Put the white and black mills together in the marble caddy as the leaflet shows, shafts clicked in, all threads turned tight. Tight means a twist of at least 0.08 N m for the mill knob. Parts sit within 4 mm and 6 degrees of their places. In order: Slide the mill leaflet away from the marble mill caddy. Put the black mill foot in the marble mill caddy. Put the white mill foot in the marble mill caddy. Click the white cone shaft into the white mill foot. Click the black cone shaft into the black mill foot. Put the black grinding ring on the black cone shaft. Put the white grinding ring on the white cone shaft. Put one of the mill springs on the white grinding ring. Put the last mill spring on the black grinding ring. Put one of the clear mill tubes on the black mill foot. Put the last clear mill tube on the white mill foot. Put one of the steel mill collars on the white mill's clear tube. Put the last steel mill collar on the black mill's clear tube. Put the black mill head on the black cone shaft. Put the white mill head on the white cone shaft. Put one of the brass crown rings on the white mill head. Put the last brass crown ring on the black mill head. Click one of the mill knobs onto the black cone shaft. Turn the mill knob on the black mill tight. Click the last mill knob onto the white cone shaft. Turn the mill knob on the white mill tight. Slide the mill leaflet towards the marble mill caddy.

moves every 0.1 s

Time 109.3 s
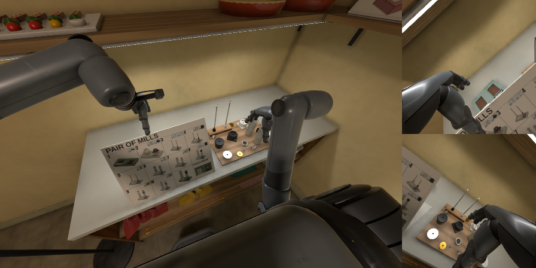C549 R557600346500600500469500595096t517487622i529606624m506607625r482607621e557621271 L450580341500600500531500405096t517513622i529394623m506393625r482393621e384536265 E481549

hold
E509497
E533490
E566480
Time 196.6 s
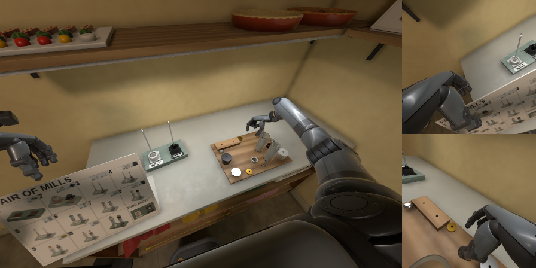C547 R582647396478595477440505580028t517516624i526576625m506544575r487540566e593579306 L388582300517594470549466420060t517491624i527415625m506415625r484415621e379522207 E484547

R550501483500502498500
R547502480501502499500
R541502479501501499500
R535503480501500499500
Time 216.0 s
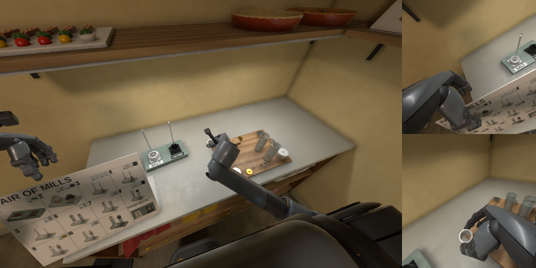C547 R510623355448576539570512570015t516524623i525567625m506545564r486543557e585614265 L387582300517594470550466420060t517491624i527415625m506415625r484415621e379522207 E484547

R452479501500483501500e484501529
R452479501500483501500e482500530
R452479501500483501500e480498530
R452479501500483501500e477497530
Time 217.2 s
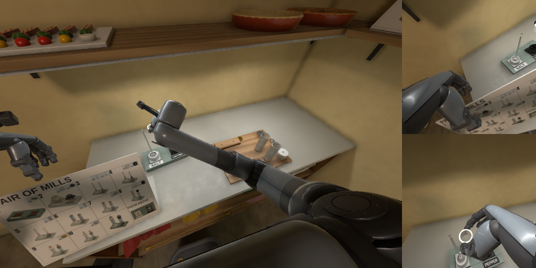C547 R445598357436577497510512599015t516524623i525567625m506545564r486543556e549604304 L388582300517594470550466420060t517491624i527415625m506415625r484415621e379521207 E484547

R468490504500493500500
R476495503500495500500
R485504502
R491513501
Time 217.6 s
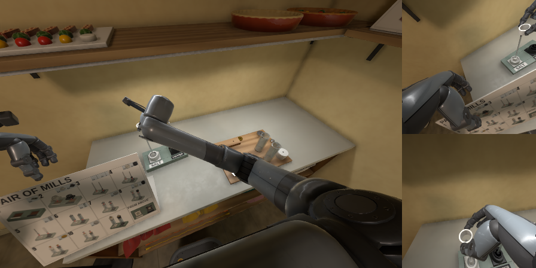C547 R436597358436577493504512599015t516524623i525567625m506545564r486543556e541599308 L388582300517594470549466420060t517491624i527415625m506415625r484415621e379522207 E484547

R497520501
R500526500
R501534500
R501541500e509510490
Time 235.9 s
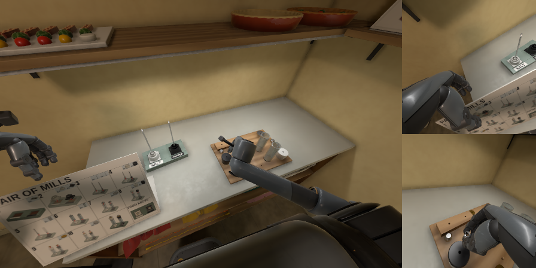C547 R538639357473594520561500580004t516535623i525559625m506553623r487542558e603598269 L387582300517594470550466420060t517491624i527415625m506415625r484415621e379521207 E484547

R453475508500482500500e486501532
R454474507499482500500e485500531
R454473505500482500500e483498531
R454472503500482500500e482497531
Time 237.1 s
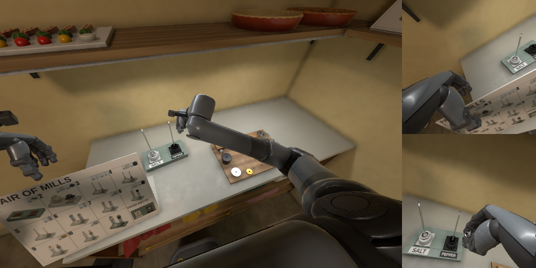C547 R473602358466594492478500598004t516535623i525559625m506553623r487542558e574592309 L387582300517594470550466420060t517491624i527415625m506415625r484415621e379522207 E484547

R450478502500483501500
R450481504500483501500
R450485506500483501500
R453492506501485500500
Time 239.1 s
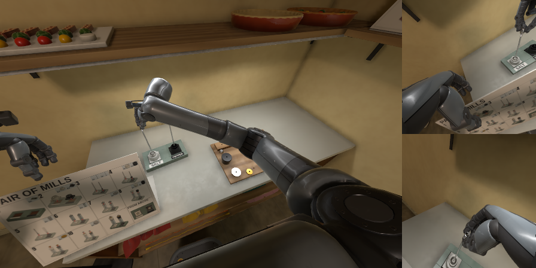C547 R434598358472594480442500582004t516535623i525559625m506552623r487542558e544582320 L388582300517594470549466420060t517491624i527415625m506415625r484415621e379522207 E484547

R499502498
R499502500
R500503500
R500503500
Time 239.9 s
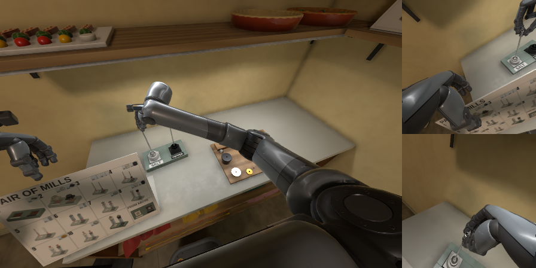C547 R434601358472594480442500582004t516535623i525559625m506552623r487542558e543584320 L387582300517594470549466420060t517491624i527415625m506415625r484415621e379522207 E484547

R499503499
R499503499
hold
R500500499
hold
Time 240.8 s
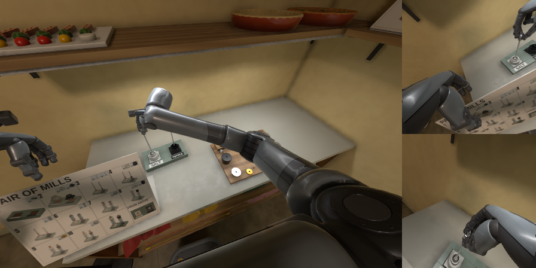C547 R433607358472594480442500582004t516535623i525559625m506552623r487542558e544585319 L388582300517594470549466420060t517491624i527415625m506415625r484415621e379522207 E484547

R500536500
R500541500
R500542500
R500543499
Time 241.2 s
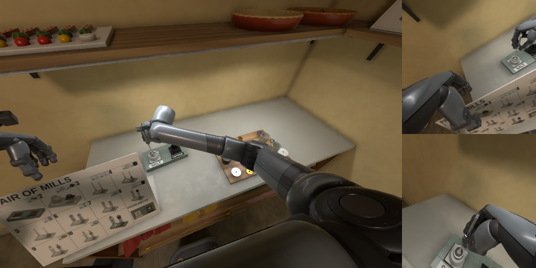C547 R433625358472594480442500582004t516535623i525559625m506552623r487542558e545591315 L387582300517594470550466420060t517491624i527415625m506415625r484415621e379521207 E484547

R500542499
R500540500
R500537500
R501528500
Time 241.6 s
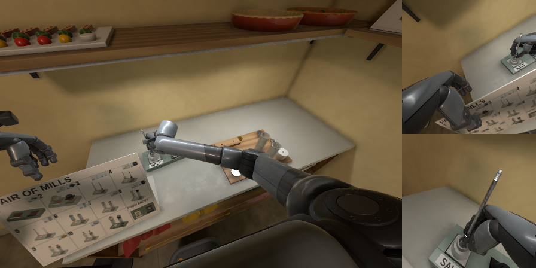C547 R433640358472594480442500582004t516535623i525559625m506552623r487542558e544597310 L387582300517594470550466420060t517491624i527415625m506415625r484415621e379521207 E484547

R500518499t502504499i500495498
R500508499t501501500i500498500e500500500
Rt500499500i500501500m500501500
R500501500i500501500m500502500
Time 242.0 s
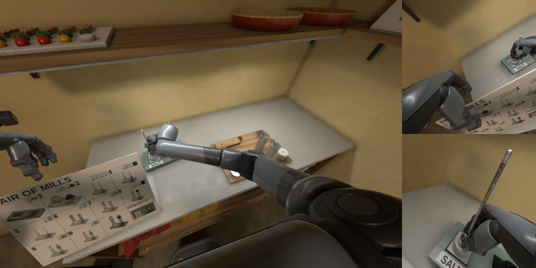C547 R433645358472594480442500582006t516534624i525560625m506553623r487542558e543597310 L387582300517594470550466420060t517491624i527415625m506415625r484415621e379521207 E484547

Rt500498500i500502500m500502500
R500500500t500498500i500503500m500503501
Rt500494500i501505500m500509501r500500501
Ri500505500m500514501r500499505
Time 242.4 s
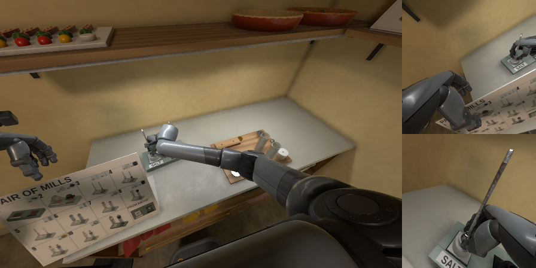C547 R433645358472594480442500582015t516530624i525564625m506558623r487542559e543598310 L387582300517594470549466420060t517491624i527415625m506415625r484415621e379522207 E484547

Rm500515501r500499505
Rm500512501r500499505
Rm500501501r500499504
Rm500497500
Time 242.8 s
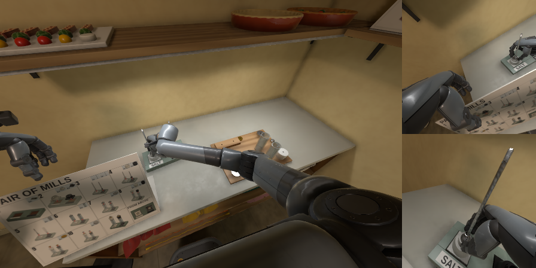C547 R433645358472594480442500582024t516527623i525567625m506570625r487540565e544598310 L388582300517594470549466420060t517491624i527415625m506415625r484415621e379522207 E484547

Rm500495500r500500502
hold
Rm500499500
hold
R502497501501500498500
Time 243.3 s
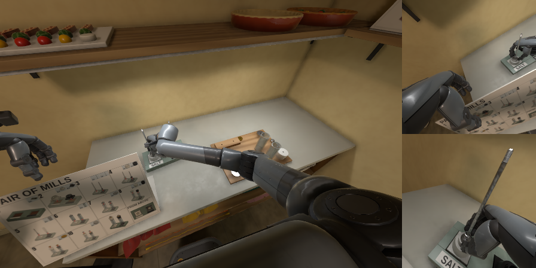C547 R433645358472594480442500582023t516527623i525567625m506566624r487540566e543598310 L388582300517594470549466420060t517491624i527415625m506415625r484415621e379521207 E484547

R504495502502500497500
R506495504503500495500
R507496505504500494500
R507496505505500494500
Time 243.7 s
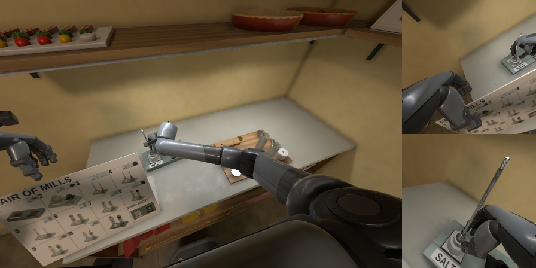C547 R436643359479596485442500582023t516527623i525567625m506566624r487540567e544596311 L387582300517594470549466420060t517491624i527415625m506415625r484415621e379522207 E484547

R508497504505500494500
R512496499503502495500
R517496492502503497500
R522496482501504498500
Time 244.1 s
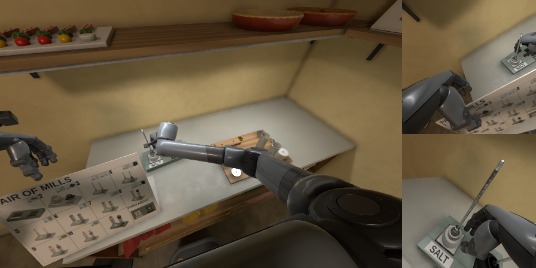C547 R441642359485598490444500583023t516527623i525567625m506566624r487540567e548596311 L388582300517594470549466420060t517491624i527415625m506415625r484415621e379521207 E484547

R527496477501505498500
R536496484
R545498495500502499500e541500494
R551502504500503499500e544496493
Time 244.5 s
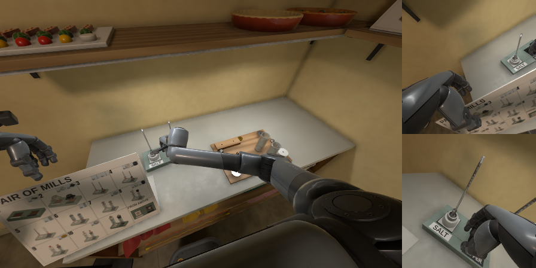C547 R457640353487599493449499586023t516527624i525567625m506566624r487540567e563599308 L388582300518594470549466420060t517491624i527415625m506415625r484415621e379522207 E484547

R553504507499503499500t501499500i500501499m500501500
R554504509499503500500
R553503509500503500500m500501500
R553501509
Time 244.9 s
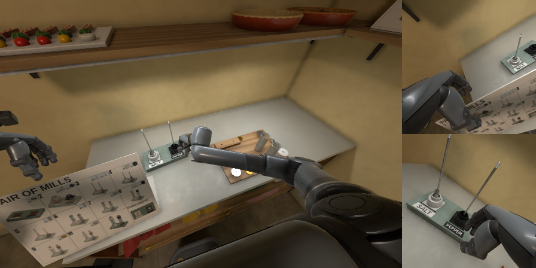C547 R477642356486599493453500588024t517526624i525567624m506567624r487540567e582596301 L387582300517594470549466420060t517491624i527415625m506415625r484415621e379521206 E484547

R552499509e540480487
R553496510
R553493511499501500500
R552490510499501501500
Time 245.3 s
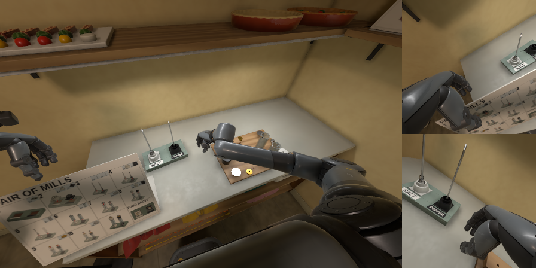C547 R504640360486599493454500589025t517526624i525568624m506567624r487540567e599587295 L387582300517594470549466420060t517491624i527415625m506415625r484415621e379522207 E484547

R551487510499501501500
R551484510500502501500
R550481509500504501500
R550480508499506501500e523457484
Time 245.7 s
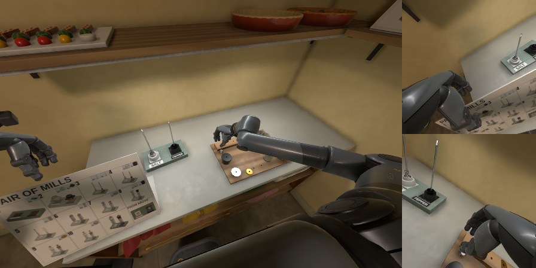C547 R526633365484599493457499590025t517526624i525568624m506567624r487540567e612571288 L387582300517594470549466420060t517491624i527415625m506415625r484415621e379522207 E484547

R550479508499507501500e519452485
R550480508499509502500
R550480507499512502500
R551481507499514502500
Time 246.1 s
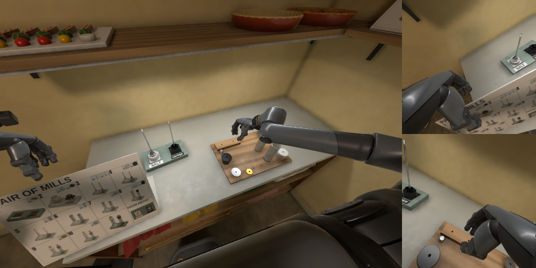C547 R545626368481598494468500595025t517526624i525568624m506567624r487540567e619550280 L387582300517594470549466420060t517491624i527415625m506415625r484415621e379522207 E484547

R551483506500515502500
R550487506500517502500
R547490506500518502500
R544494505500518502500
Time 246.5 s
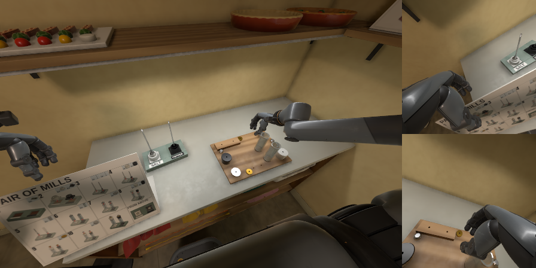C547 R567619371477597499492500600025t517526624i525568624m506567624r487540567e614525278 L387582300517594470549466420060t517491624i527415625m506415625r484415621e379522207 E484547

R543497504499518502500
R542501504500519503500
R540505503500519503500
R537508503501519502500
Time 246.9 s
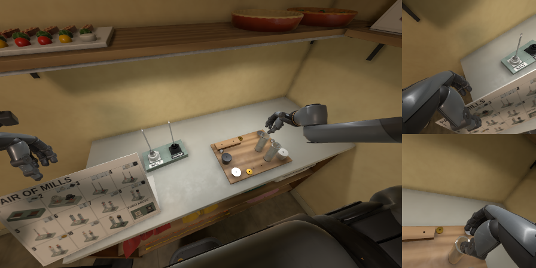C547 R588619373474596506523500597025t517526624i525568624m506567624r487540567e613521276 L387582300517594470549466420060t517491624i527415625m506415625r484415621e379522207 E484547

R535511503501519501500
R532514503501518502500
R531517503501518502500
R531521503501519502500
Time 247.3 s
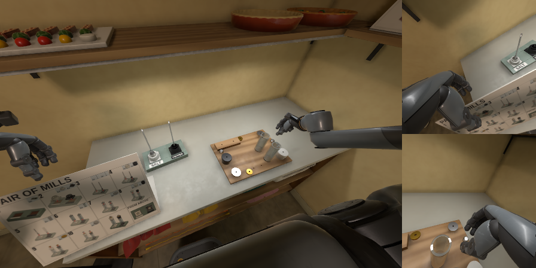C547 R603625375474595515550500587025t517526624i525568624m506567624r487540567e616525275 L388582300517594470549466420060t517491624i527415625m506415625r484415621e379521207 E484547

R529524503501519502500
R527528502501519502500
R525531502502518501500
R520534502502516500500
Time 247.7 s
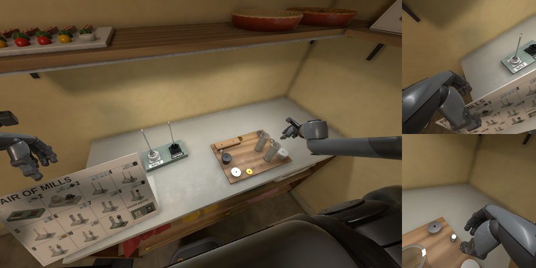C547 R615637376477594524572500569025t517526624i525568624m506567624r487540567e618537278 L387582300517594470550466420060t517491624i527415625m506415625r484415621e379521207 E484547

R515534503501513501500
R508527503500508501500
R503519502500504500500
R501509501
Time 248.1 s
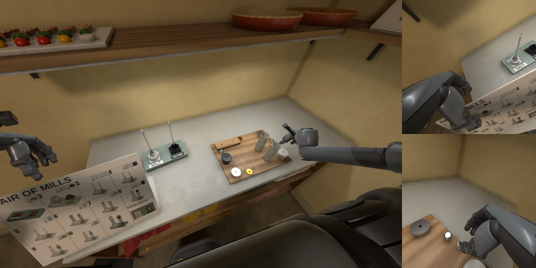C547 R619648377479594527581501559025t517526624i525568624m506567624r487540567e619549279 L387582300517594470550466420060t517491624i527415625m506415625r484415621e379521206 E484547

hold
hold
hold
hold
hold
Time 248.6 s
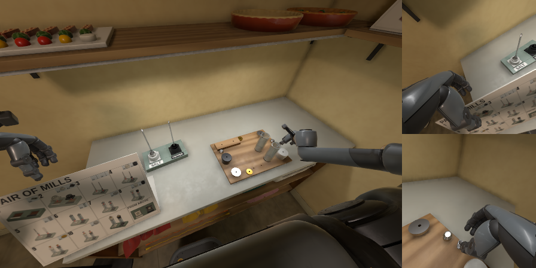C547 R620650378480594527581501559025t517526624i525568624m506567624r487540567e619550279 L387582300517594470550466420060t517491624i527415625m506415625r484415621e379522207 E484547

hold
R498507499t500501500i500501500
R496513499t500505499i500499500m500498499r500500499
R496516501t500502500m500498500r500500501
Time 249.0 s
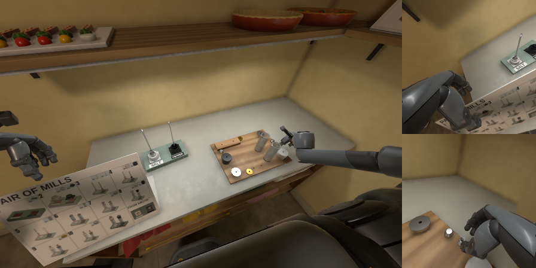C547 R619653378480594527581501559022t517529623i525567624m506566624r487540566e619552280 L388582300517594470549466420060t517491624i527415625m506415625r484415621e379522207 E484547

R496516503t500502500i500500501m500499500r500499500
R497515503t500505499i500498500m500498500r500500498
R497512503t500502500i500496500m500497500r500500499
R498506502t500503501i499494500m500496501r500500501
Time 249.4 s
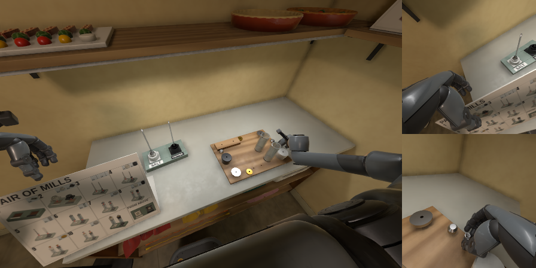C547 R617659379479594527581501559016t517531623i525565625m506564624r487540565e618559281 L387582300517594470549466420060t517491624i527415625m506415625r484415621e379522207 E484547

R499502501m500496500
R501500500t500503500i500495500m500495500
Rt500505500i499494500m500495500
Rt500505500i499494500m500495500
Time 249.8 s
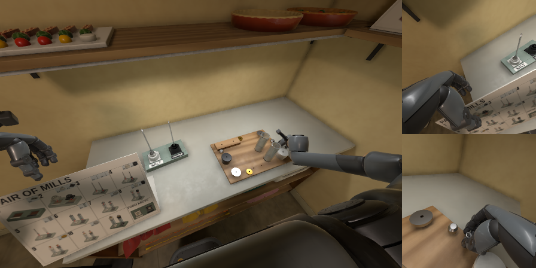C547 R617660379480594527581500559008t517534624i525559625m506558625r487540567e618560281 L387582300517594470550466420060t517491624i527415625m506415625r484415621e379522207 E484547

Rt499500500m500495500
Rt500504499i500497499m500499499r500500499
Rt501509497i500497498m500498498r500500497
hold
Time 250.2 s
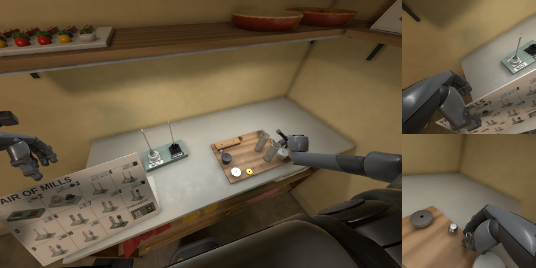C547 R617660379480594527581500559006t517535624i524557625m506557625r487540565e618560281 L387582300517594470549466420060t517491624i527415625m506415625r484415621e379522207 E484547

Rt501509498i500496499m500496499r500500497
R500499500t501508498i500495499r500500497
R499492500r500500497
R499483501
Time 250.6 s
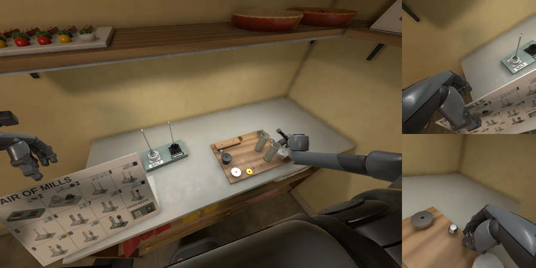C547 R617657379480594528581500559005t517536624i524558625m506557625r487540561e618559281 L387582300517594470550466420060t517491624i527415625m506415625r484415621e379522207 E484547

R497473503m500496498r500501497
R492465505500499500500
R484460510500496500500
R475459515500494500500r500501499
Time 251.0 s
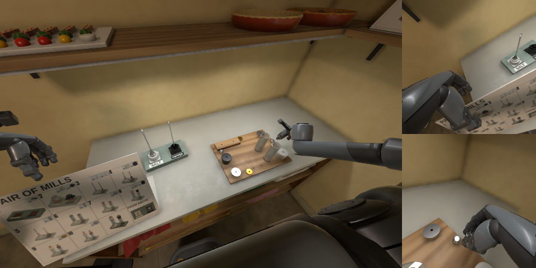C547 R612642382479594527579500562005t517536624i524558625m506557625r487541559e618548281 L387582300517594470550466420060t517491624i527415625m506415625r484415621e379522207 E484547

R467462517500492500500
R463466517500491500500
R459471515500491500500
R455474512500491500500
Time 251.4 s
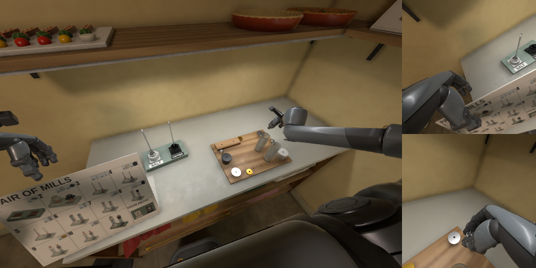C547 R595627389475594524570500572005t517536624i524558625m506557625r487542558e617543282 L387582300517594470549466420060t517491624i527415625m506415625r484415621e379522207 E484547

R453478509500491500500e496499509
R451480506500490500500
R450482503500490500500
R450484500500490500500
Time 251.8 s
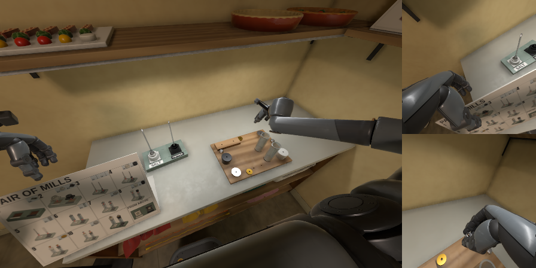C547 R573619391472594520558500581005t517536624i524558625m506557625r487542558e616544286 L388582300517594470549466420060t517491624i527415625m506415625r484415621e379522207 E484547

R449486498500490501500
R449487496500489501500
R449488494500488500500
R448489493500488500500
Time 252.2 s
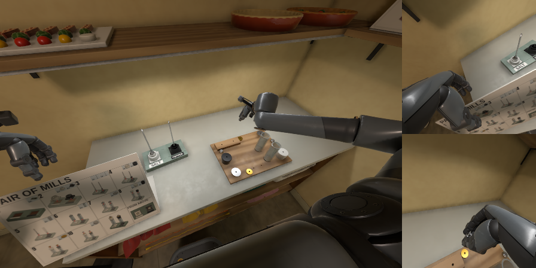C547 R553614389469594516546500589005t517536624i524558625m506557625r487542558e613548291 L387582300517594470550466420060t517491624i527415625m506415625r484415621e379521207 E484547

R449489492500488500500
R448490490500487500500e489509517
R449490489500486500500
R449490489500486501500
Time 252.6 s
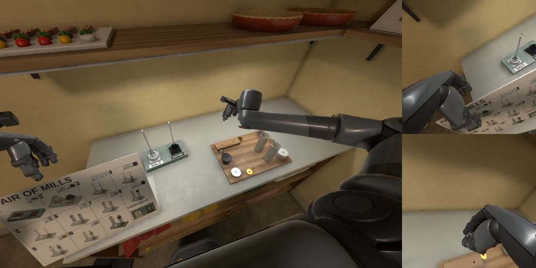C547 R527609384467594509524500597005t517536624i524558625m506557625r487542558e609553298 L387582300517594470550466420060t517491624i527415625m506415625r484415621e379522207 E484547

R450491490500486501500
R449491490500485500500
R448490490500485500500
R448490490500486500500e477507522
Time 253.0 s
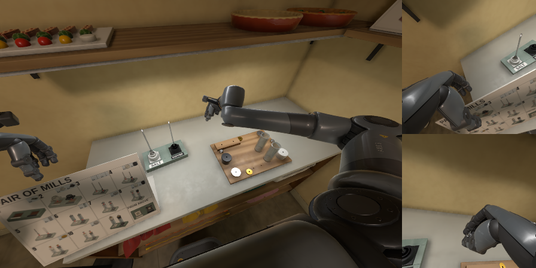C547 R507605380466594502505500600005t517536624i524558625m506557625r487542558e601559307 L387582300517594470550466420060t517491624i527415625m506415625r484415621e379522207 E484547

R449490490500487500500
R449489491500487501500
R448488491500487501500
R450488492500488500500
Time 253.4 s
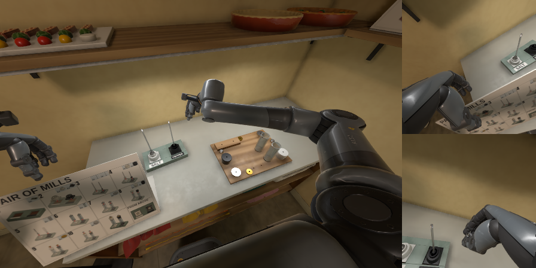C547 R482599375466594494482500598005t517536624i524558625m506557625r487542558e589562316 L387582300517594470550466420060t517491624i527415625m506415625r484415621e379522207 E484547

R454489492500490500500e469499518
R460491493500492500500
R471494495500495500500
R482497496
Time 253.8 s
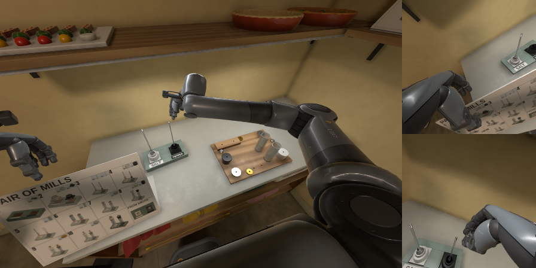C547 R467596372467594490472500596005t517536624i524558625m506557625r487542558e576561323 L388582300517594470549466420060t517491624i527415625m506415625r484415621e379521207 E484547

R492499498
hold
hold
hold
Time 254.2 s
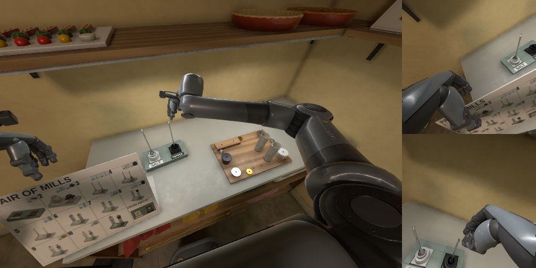C547 R465596372467594491473500596005t517536624i524558625m506557625r487542558e574562324 L387582300517594470549466420060t517491624i527415625m506415625r484415621e379521207 E484547

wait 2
R498501499
R496502498
R495502498
R495501498
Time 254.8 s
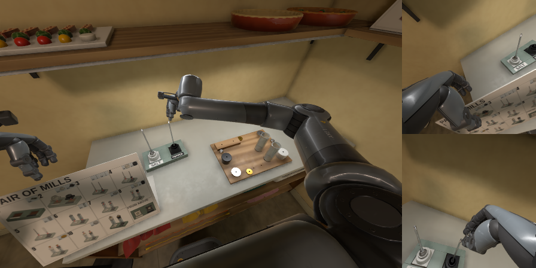C547 R463597371467594490472500596005t517536624i524558625m506557625r487542558e573562324 L387582300517594470550466420060t517491624i527415625m506415625r484415621e379521207 E484547

R495502498
R496502498
R496502498
R497502498
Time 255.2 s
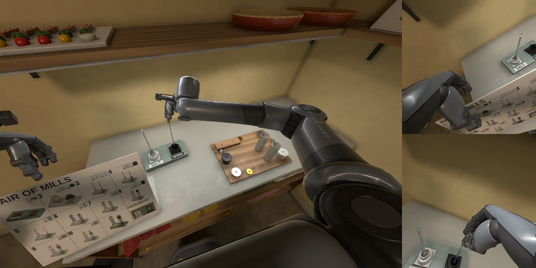C547 R462597371467594491473500596005t517536624i524558625m506557625r487542558e571563324 L388582300517594470549466420060t517491624i527415625m506415625r484415621e379521207 E484547

R498503499
R500503500
R501503500
R501503500
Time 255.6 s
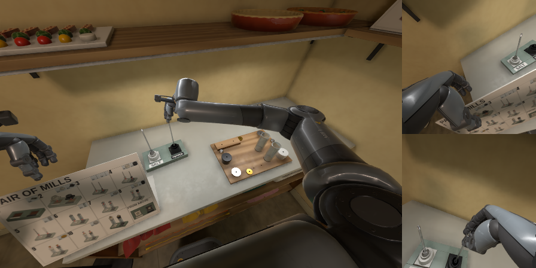C547 R461599370467594490473500596005t517536624i524558625m506557625r487542558e571564324 L388582300517594470549466420060t517491624i527415625m506415625r484415621e379521207 E484547

R500503500
R500503500
R500503500
R500503500
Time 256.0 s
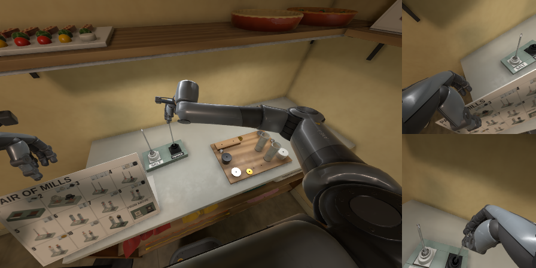C547 R461600370467594491473500596005t517536624i524558625m506557625r487542558e571565324 L387582300517594470549466420060t517491624i527415625m506415625r484415621e379521207 E484547

R500503499
R500503499
hold
hold
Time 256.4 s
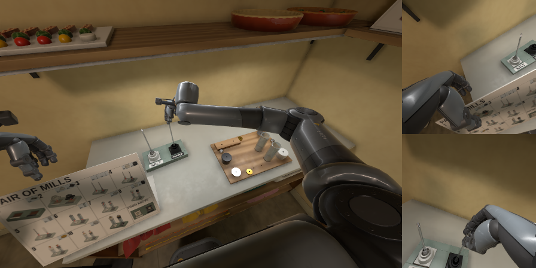C547 R461601370467594491473500596005t517536624i524558625m506557625r487542558e571565324 L387582300517594470549466420060t517491624i527415625m506415625r484415621e379521207 E484547

R500501500
R500508500
R500518499
R500529499
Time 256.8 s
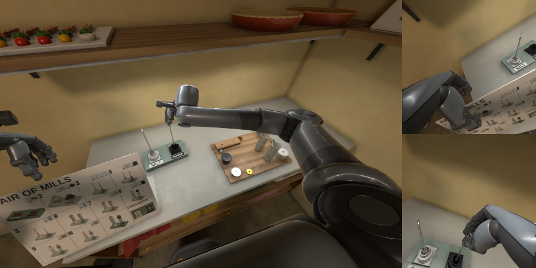C547 R461604370467594491473500596005t517536624i524558625m506557625r487542558e571567323 L387582300517594470549466420060t517491624i527415625m506415625r484415621e379522207 E484547

R500536500e499513496
R500541501
R500542500
R500544499
